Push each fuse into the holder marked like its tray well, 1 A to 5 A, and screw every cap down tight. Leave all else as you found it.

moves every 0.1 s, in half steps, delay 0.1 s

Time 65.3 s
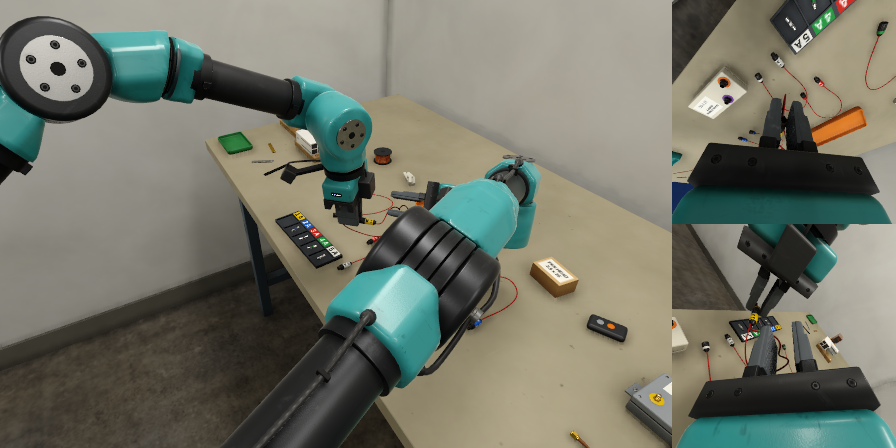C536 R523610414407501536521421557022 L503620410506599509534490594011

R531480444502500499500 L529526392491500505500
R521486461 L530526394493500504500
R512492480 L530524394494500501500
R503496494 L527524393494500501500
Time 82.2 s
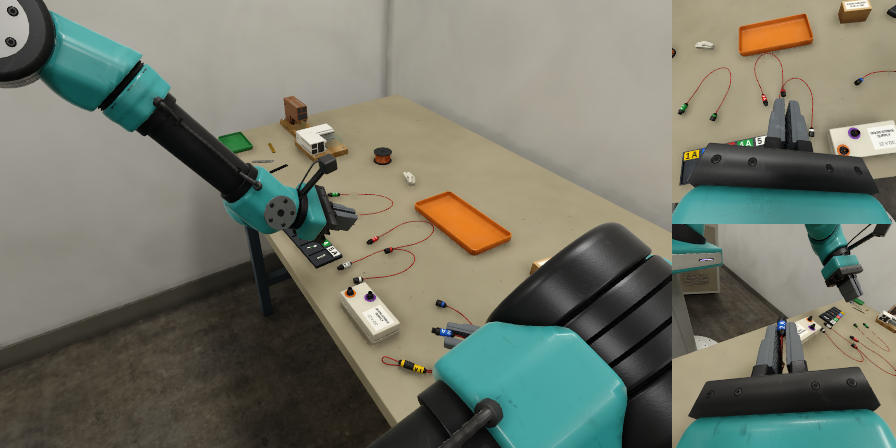C536 R534626354406501533528450582009 L505619412582548532520529406004

L544490386516530505500
L537496381515532506500
L533500379515532506500
L529506379514530504500
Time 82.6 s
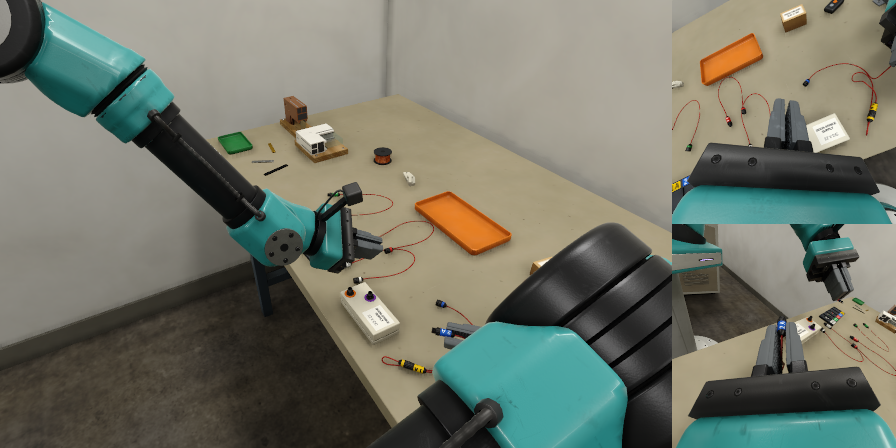C536 R534626354406501533528450582009 L512618389585548520499539408004

L525508381512530505500
L524508383512530505500
L524510395511526503500
L525510422508518502500
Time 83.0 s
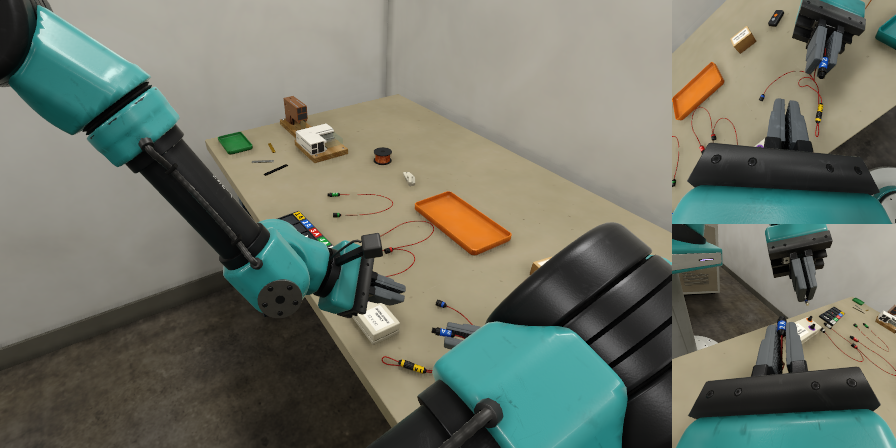C536 R534626354406501533528450582009 L518619364587550506478548415004

L525508447505512502500
L521504472
L515502489
hold
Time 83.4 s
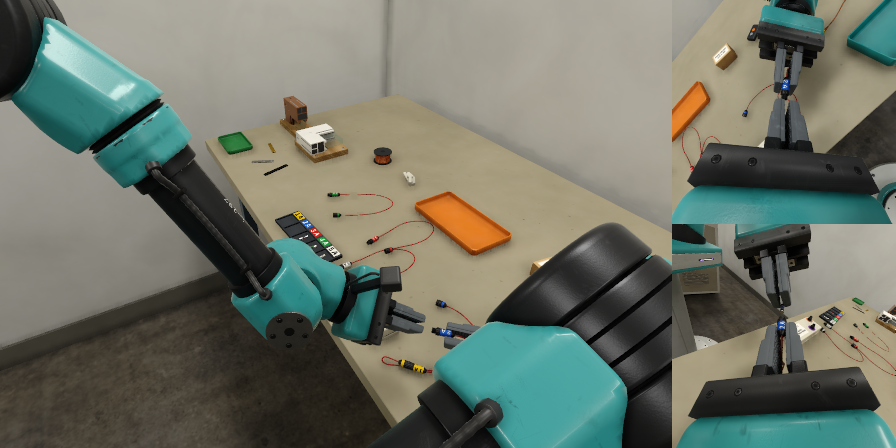C536 R534626354406501533528450582009 L523621354586550501471550418004

L502500499
hold
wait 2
L503500501501498502500
L507500501500496504500
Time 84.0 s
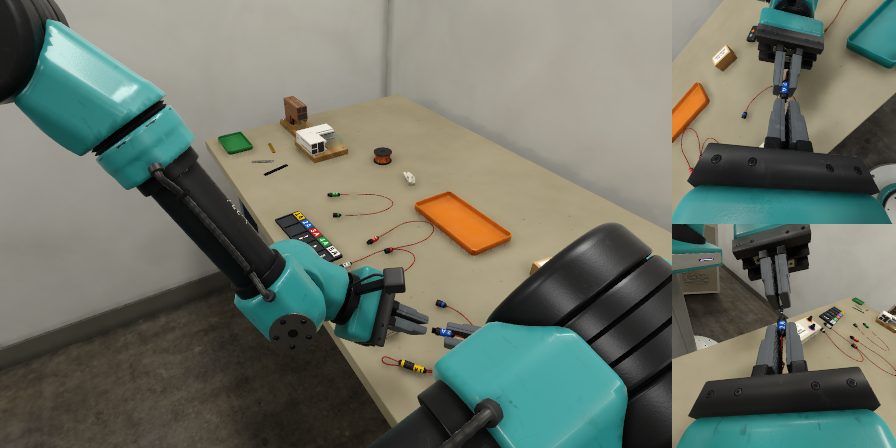C536 R534626354406501533528450582009 L524621353586550501472550418004

L510500497500496504500
L510500497502496503500
L510500497
L510500497
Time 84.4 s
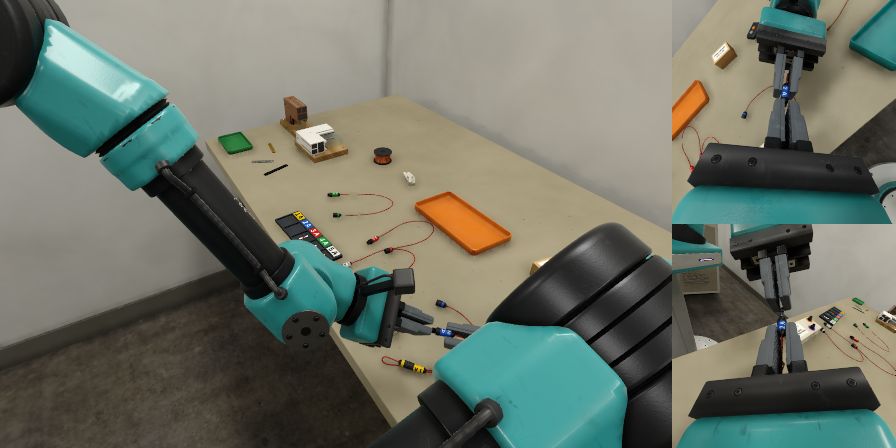C536 R534626354406501533528450582009 L526621353585553504473550418004

L510500497
L507500496
L503500498
hold
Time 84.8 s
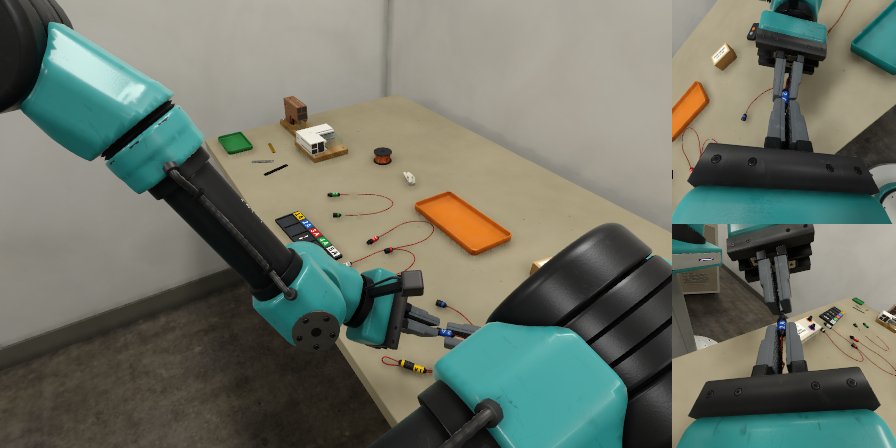C536 R534626354406501533528450582009 L527621352585553504473550418004

hold
L503500498
L508500498
L511500496
L515500494
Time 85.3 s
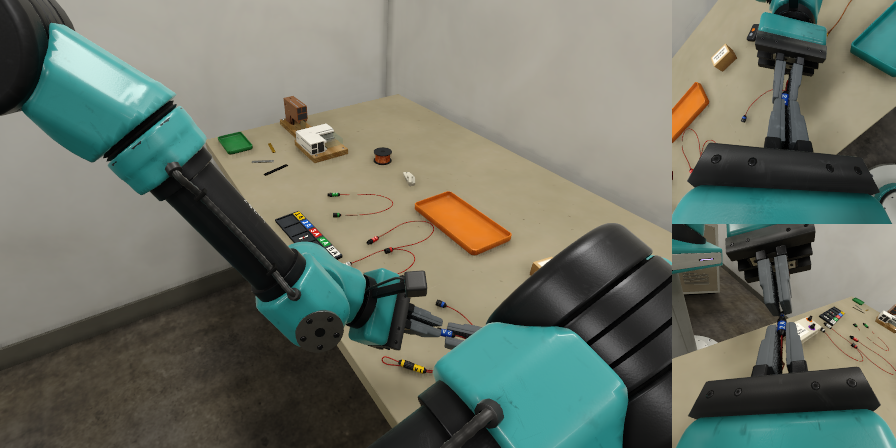C536 R534626354406501533528450582009 L528621352585553504473550418004

L515500494
L513500495
L511500496
L508500498
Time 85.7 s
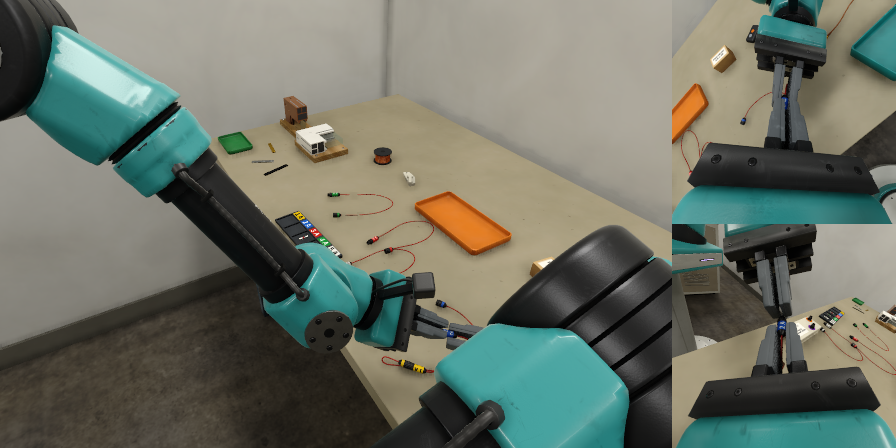C536 R535626353406501533528450582009 L530621351584554505473550418004

R493500504500500500500
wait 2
L502500499
L497500502
L497500502
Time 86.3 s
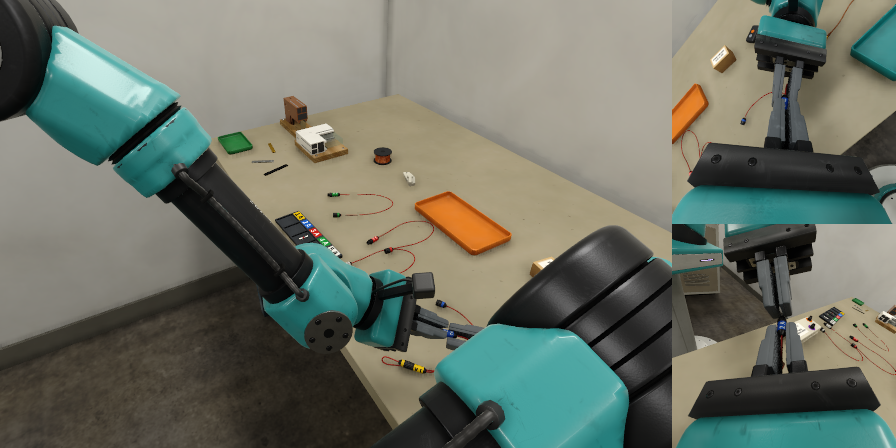C536 R534626354406500533528450582009 L530621352585553504473550418004

L498502501499500498512
hold
hold
hold
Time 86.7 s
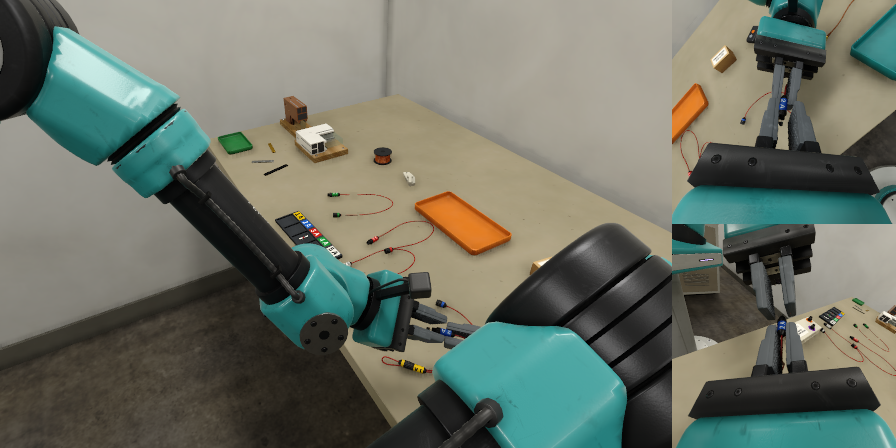C536 R534626354406501533528450582009 L529621352585552504473550418016

L498498501
L493494499
L487490501
L482480505506496499500
L483468514515492494500
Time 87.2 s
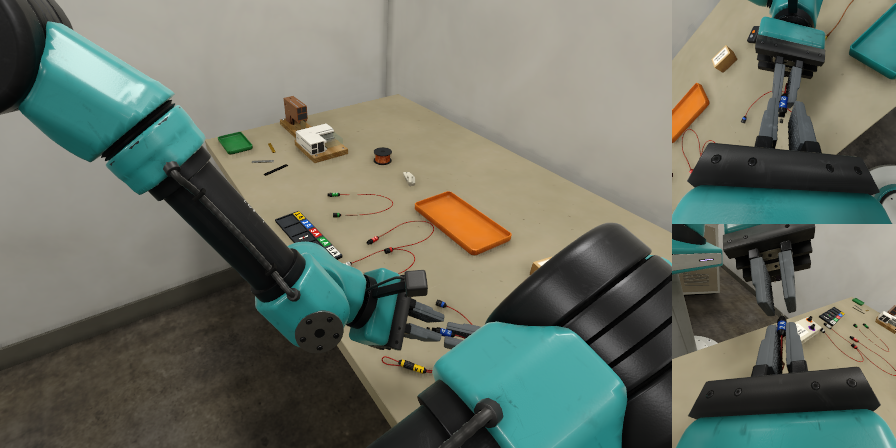C536 R534626354406501533528450582009 L527619352585552505473551418016

L496458525527484492500
L511454535536476491500
L520456539539470496500
L522464543538466502513
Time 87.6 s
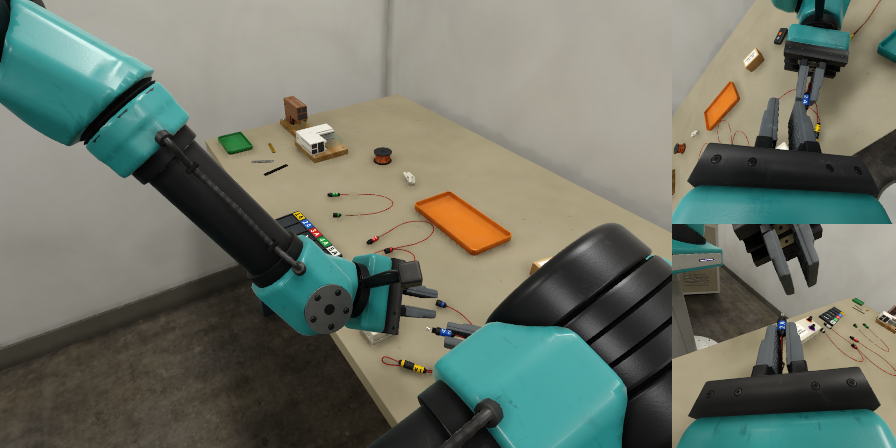C536 R534626354406501533528450582009 L527611357586545524485566427016

L522474543535464510500
L519484542530464517500
L519492542524462526500
L517504543514462533500
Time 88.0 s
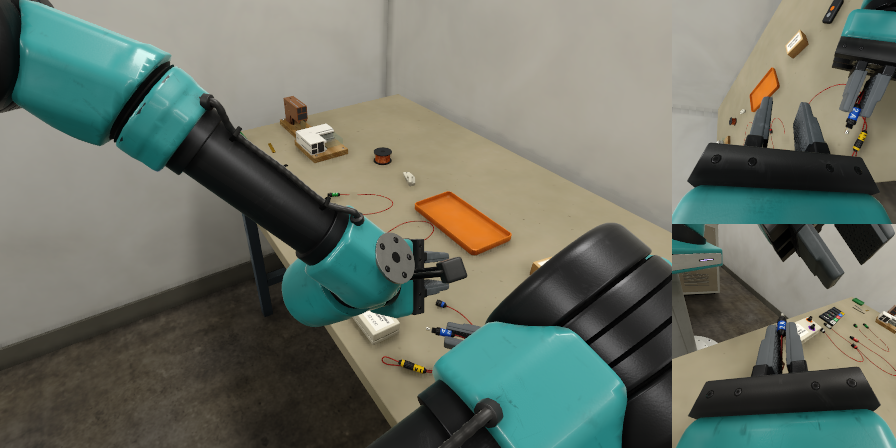C536 R534626354406501533528450582009 L531605367573540556497583445029

L519518542504464539500
L518534540492468543500
L516548537481474547500
L517562534468484550500
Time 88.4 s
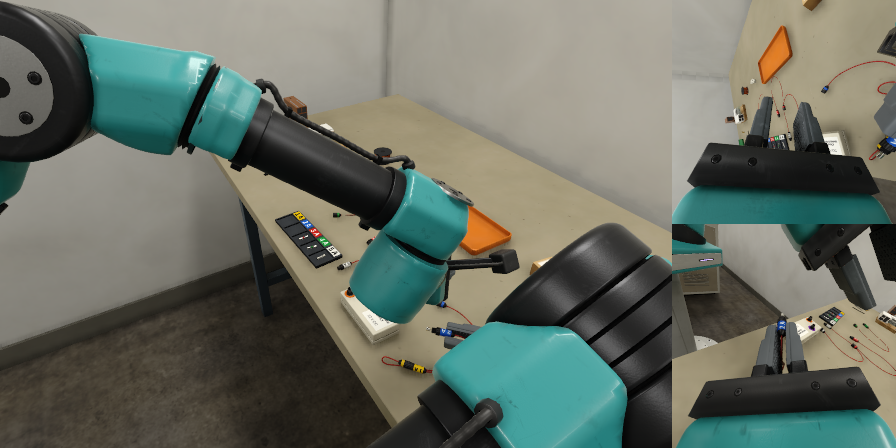C536 R534626354406501533528450582009 L536610377537557573485582444029

L519574533456494548500
L519582530447504541500
L522586527441512533500
L522584522441518521500
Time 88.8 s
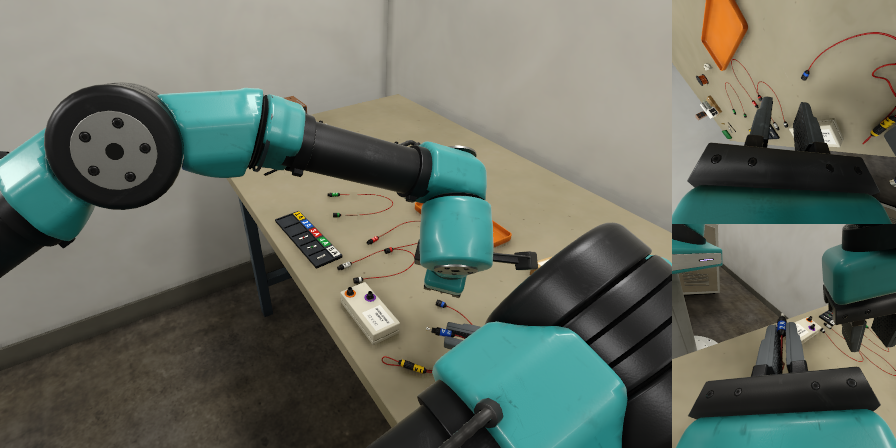C536 R534626354406501533528450582009 L539624383512584554466554423029

L519576522445522512500
L513558516457518506500
L508538510473512501500
L505520504487508501500
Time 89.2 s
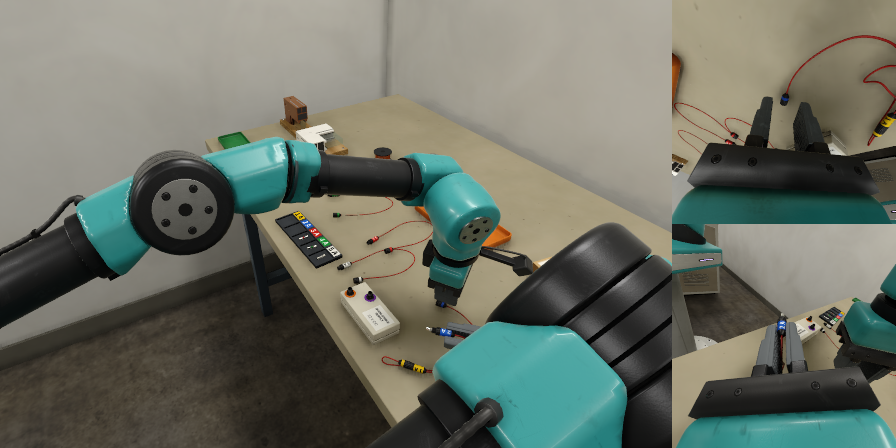C536 R534626354406501533528450582009 L543640387505599515451516414029

L501508502496502500500
hold
hold
hold
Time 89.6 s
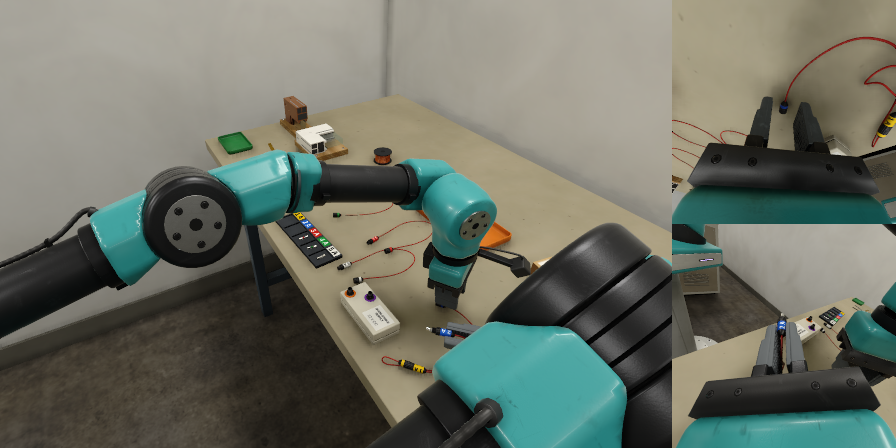C536 R534626354406501533528450582009 L544642387506599509448511415029

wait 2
L500504500500500500492
L500512500500502500500
L501520502
L501524502
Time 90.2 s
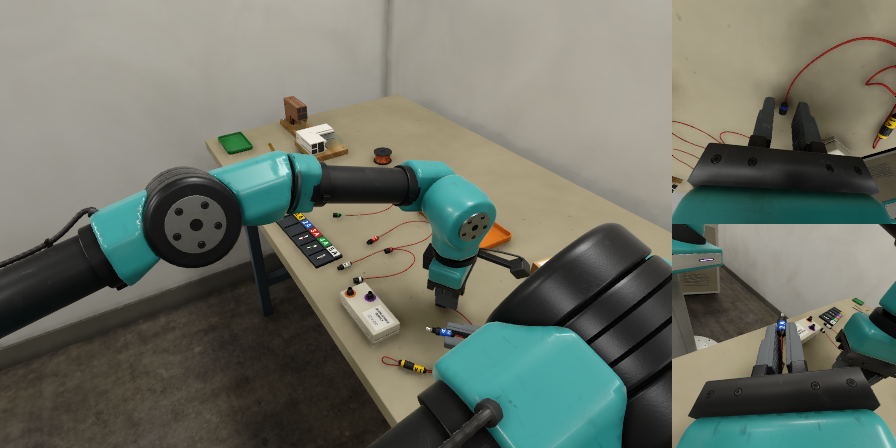C536 R534626354406501533528450582009 L544644387506599509447511416021

L500526500
L500522500
L500516500
L500508500500502500500
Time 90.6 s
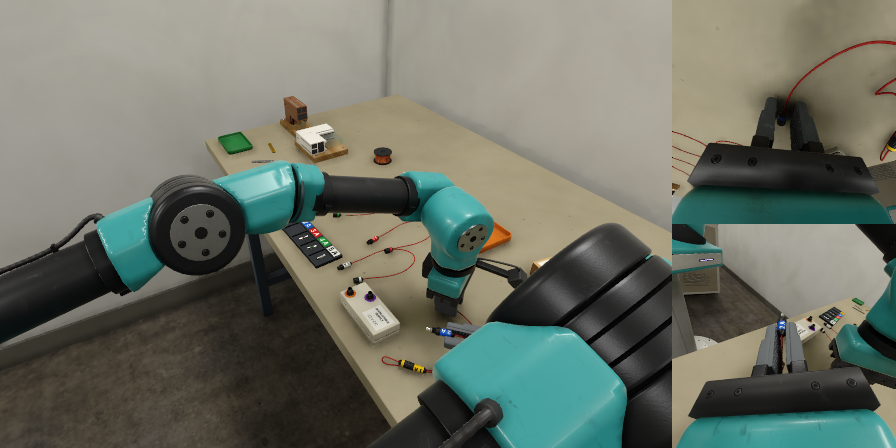C536 R534626354406501533528450582009 L544648387506599509447511416021

L500504500
L500502500500500500500
hold
L500500500500500500479
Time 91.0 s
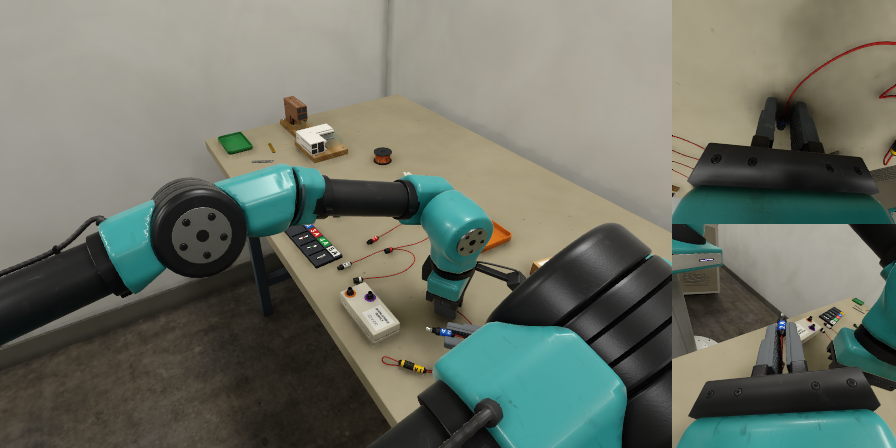C536 R534626354406501533528450582009 L544650387506599509447511416021

hold
hold
hold
hold
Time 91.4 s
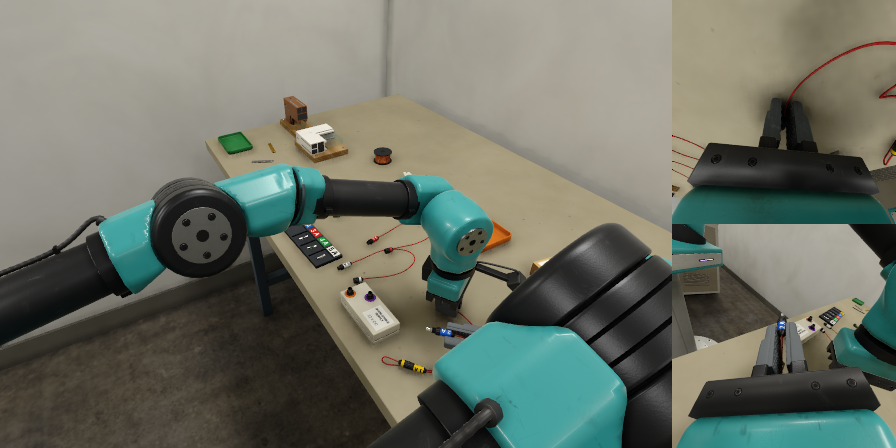C536 R534626354406501533528450582009 L544650387506599509447511416011

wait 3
L500492500
L500482500500498500500
L496472497500490500500
L492466493499478498500
L486466487497460499500
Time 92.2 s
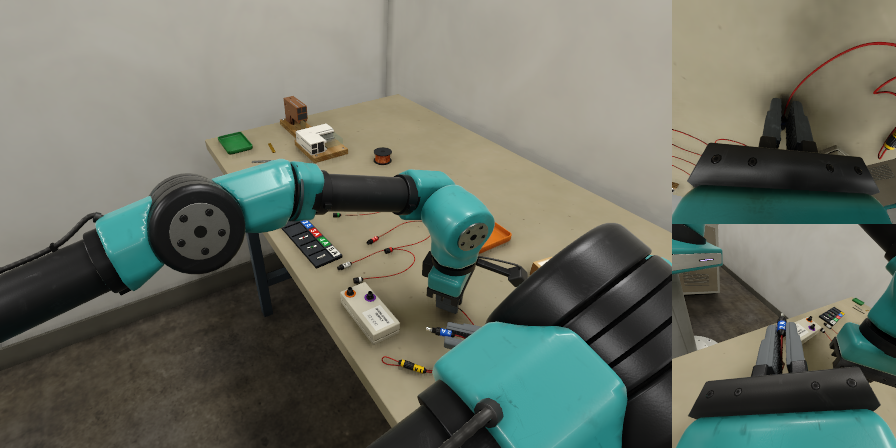C536 R534626354406501533528450582009 L543645387505599509452511413011

L481472483496444497500
L479476479496436497500
L479476479498432497500
L477478479498430497500
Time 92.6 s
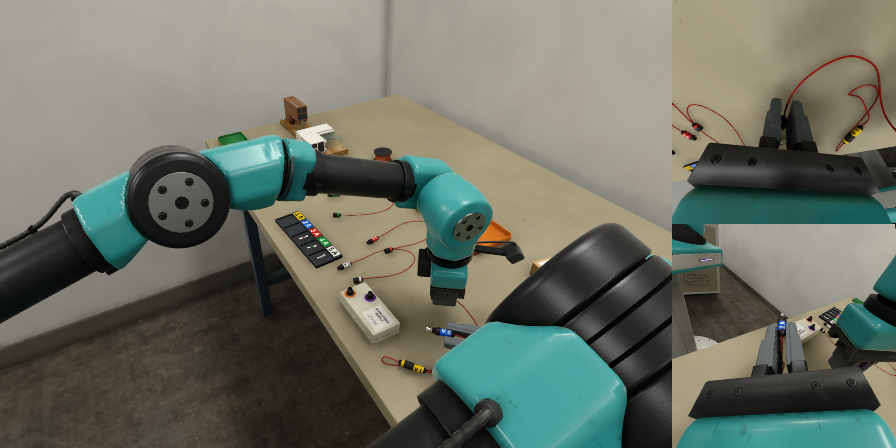C536 R534626354406501533528450582009 L540640384504600509486510401011

L477478479497430495500
L477480479499430494500
L478480480499430494500
L478478480499430494500
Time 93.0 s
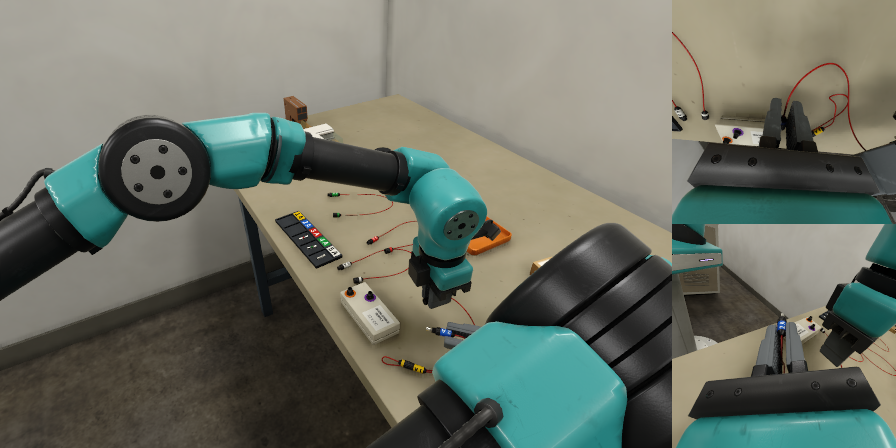C536 R534626354406501533528450582009 L535635379502599510539508408011

L478478478499430494500
L478478478501430493500
L478478480501430493500
L478478480500430491500
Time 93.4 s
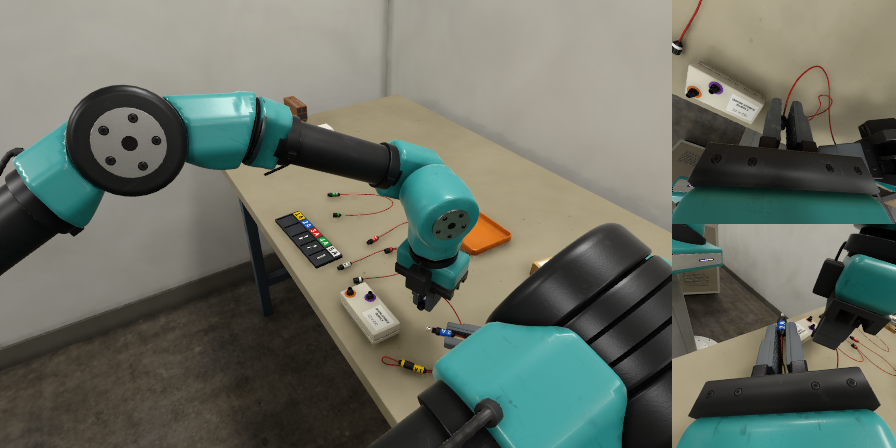C536 R534626354406501533528450582009 L530630374502599511581505441011

L478478480500430491500
R500496500506500499500 L478478478500430491500
R500488500515502494500 L478478478499430489500
R501478502526502490500 L478480480499430489500
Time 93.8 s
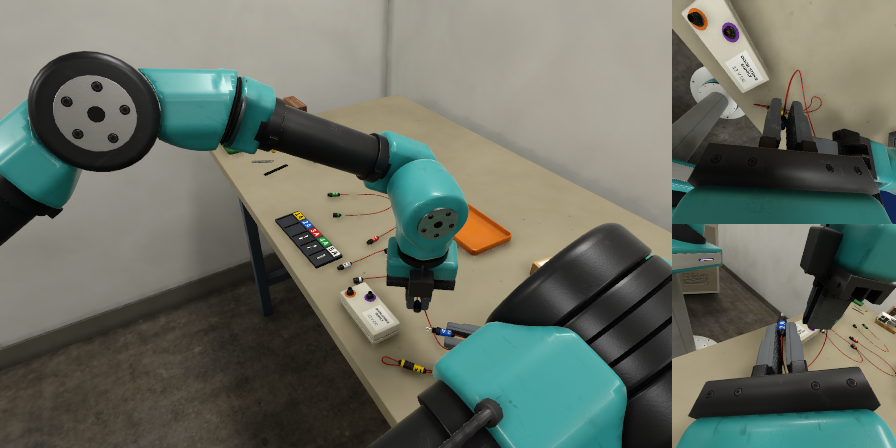C536 R534626354406500533528448581009 L525625370502599513600499491011

R502468503536502487500 L478480480499430489500
R502466503541502484500 L479478479499430489500
R499466503540502485500 L478478478498430488500
R501474502530502488500 L477478479498430488500
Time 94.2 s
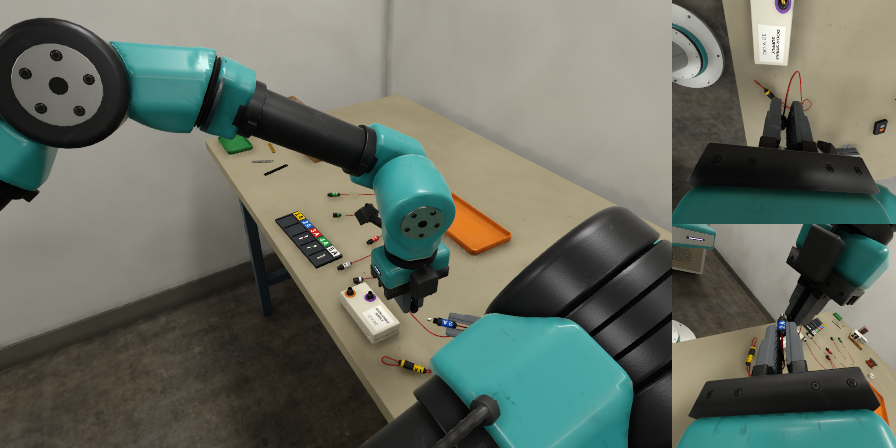C536 R534620354406501535523427565009 L520621365503599514590491543011

R501484502518502492500 L479478479499432487500
L484482479498436488500
R500498500503500501500 L489484481499444489500
L500490484498458492500
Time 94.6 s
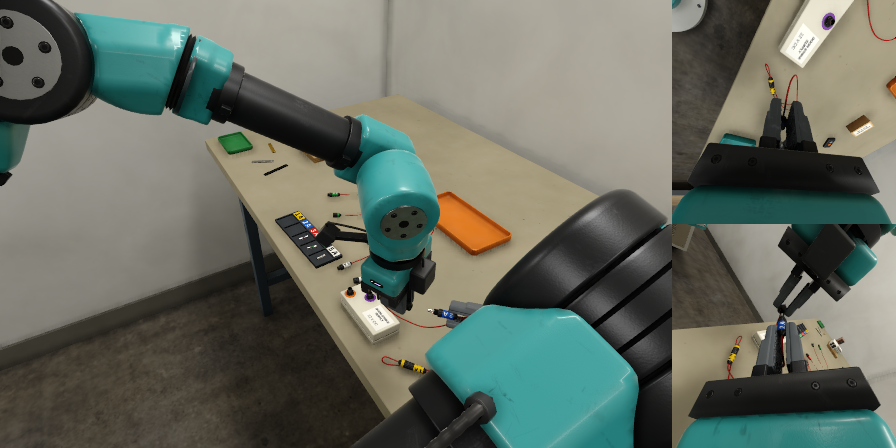C536 R534616355407501536519417552009 L516616361506599516555484582011

L512494484499474494500
L516500491
L513502495500498500500
hold
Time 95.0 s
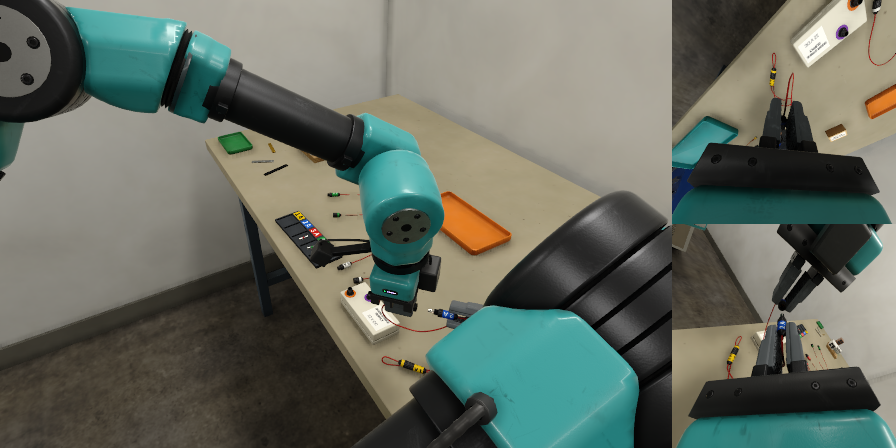C536 R534616355407501536519417552009 L518615358506598516535482592011

L502500499
hold
hold
hold
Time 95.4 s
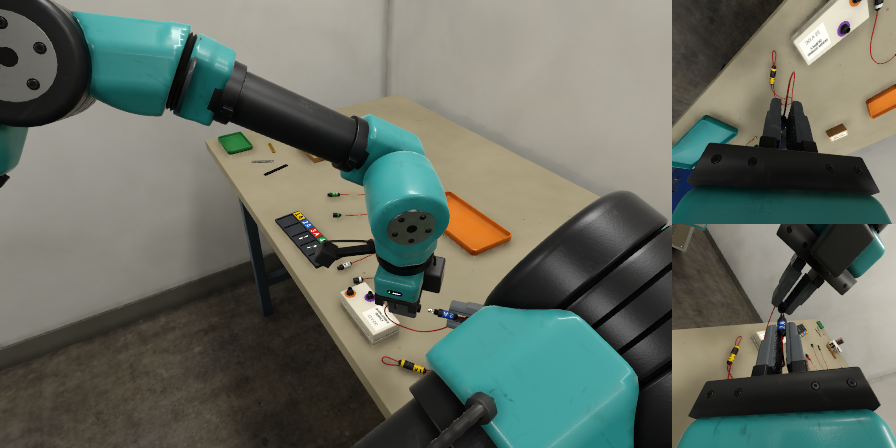C536 R534616355407501536519417552009 L518615357506598516536483592011

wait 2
L503500498499498498500
L510502497499496498500
L514502497
L515500494
L517498493499500498500
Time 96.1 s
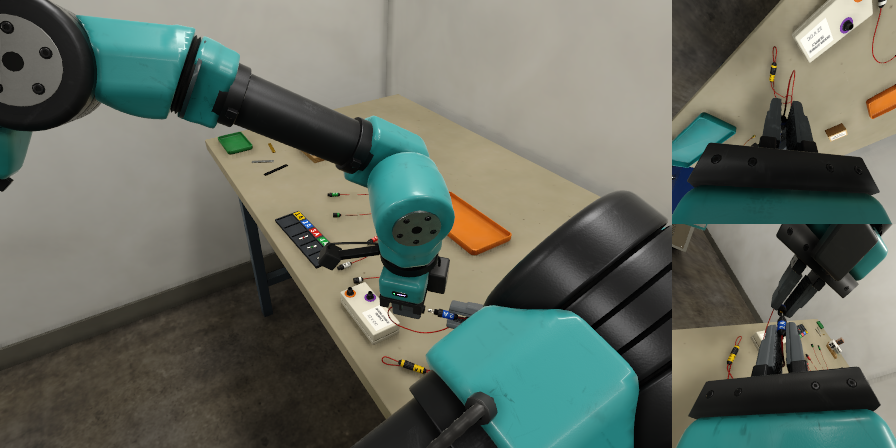C536 R534616355407501536519417552009 L520615357507599516534483593011

L517500493
L513502495
L510500497
L506500499
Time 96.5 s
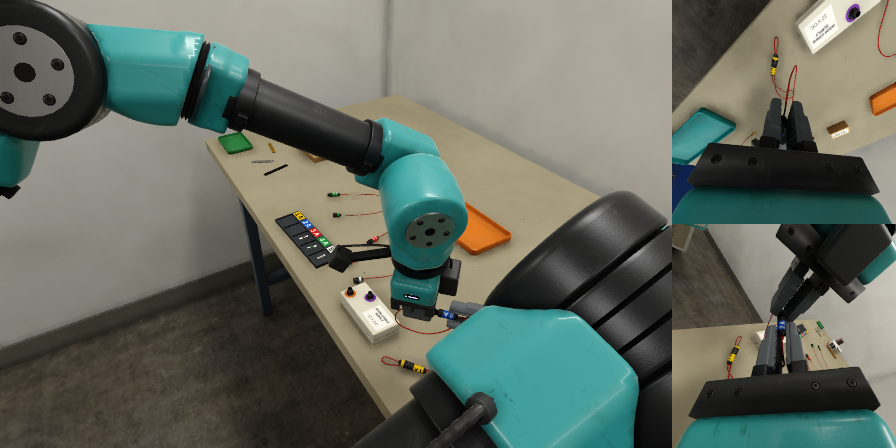C536 R534616355407501536519417552009 L523615356507599516534483593011

L503500498
hold
hold
R496502500469500510500
R494504497437500523500
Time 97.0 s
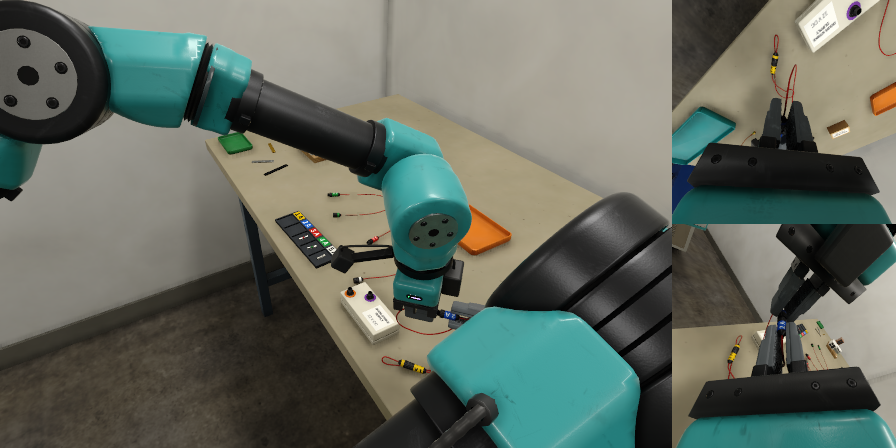C536 R534616354407501536519417552009 L524615355507599516534483593011

R493506495416500531500
R493506495407500534500
R492502493401500537500
R492500490400500538500
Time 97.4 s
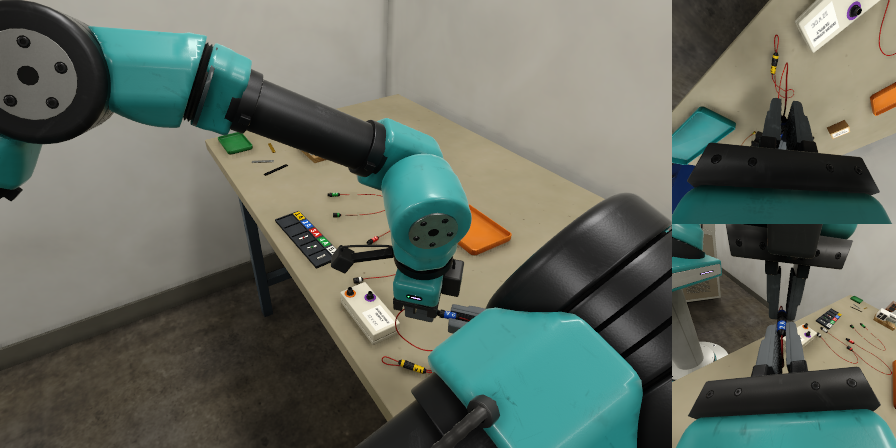C536 R534617353406502535534474590009 L524615355507599516534483593011

R492498490401500537500
R493498492401500537500
R493496495401498537500
R494494494401498537500
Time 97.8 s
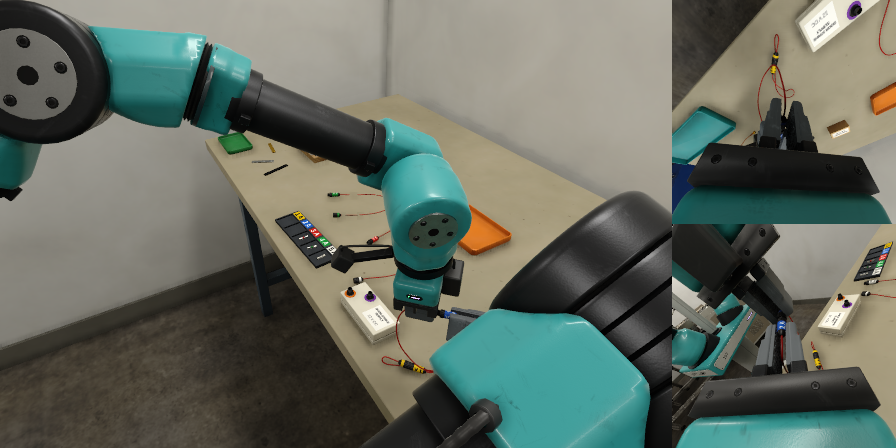C536 R533617351406502535532542585009 L524615355507599516534483593011

R494492494401500537500
R495490496404500537500
R497490499406500536500
R498490501404498537500
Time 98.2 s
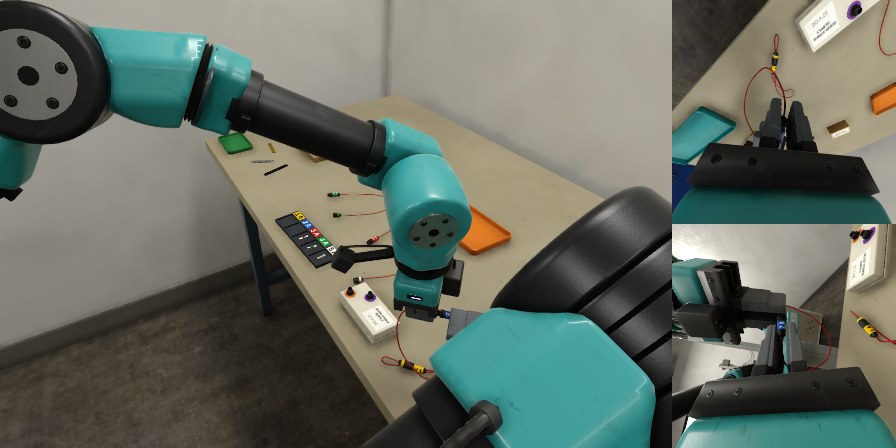C536 R533615349406501534512594532009 L524615355507599516534483593011

R498490501406498536500
R499490503421500530500
R499492503443500520500
R499496503467500511500
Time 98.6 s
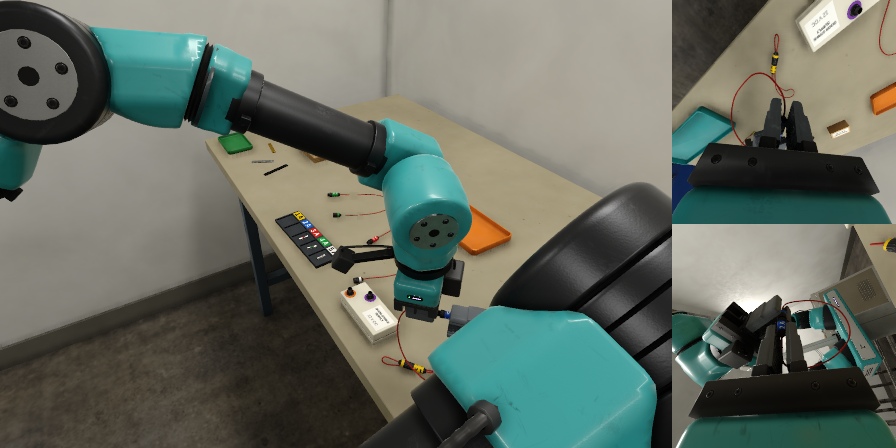C536 R533613349406499533487593465009 L524615355507599516534483593011

R499498503487500505500
R498500501
hold
R500500500503500501514
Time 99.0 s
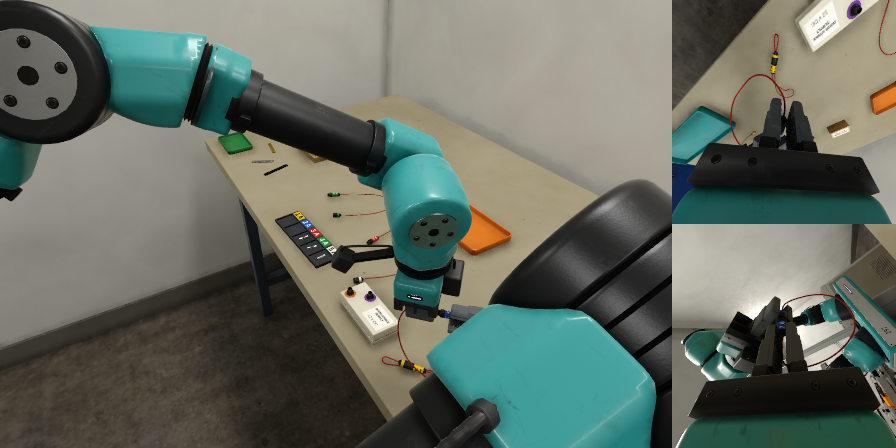C536 R533613350406499533482586451009 L524615355507599516534483593011

hold
R498500501500500500500
hold
hold
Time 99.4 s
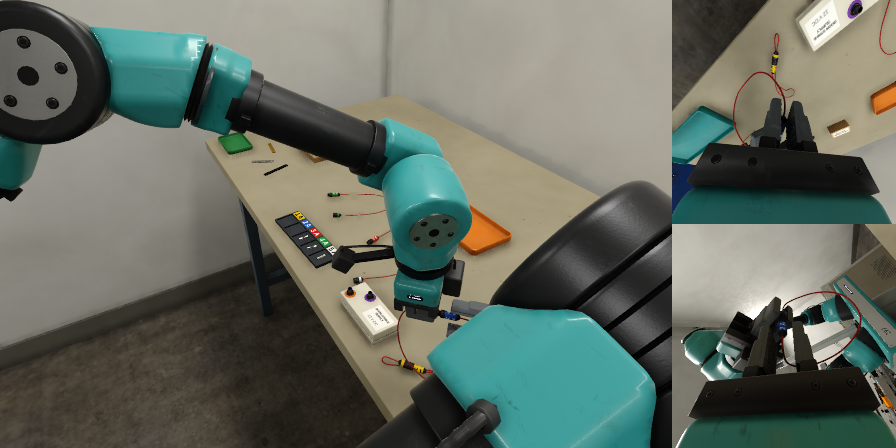C536 R533613350406499533482586452023 L524615355507599516534483593011

R502502499518500492500
R501506497549500482500
R499508498574500472500
R499510498587500467500
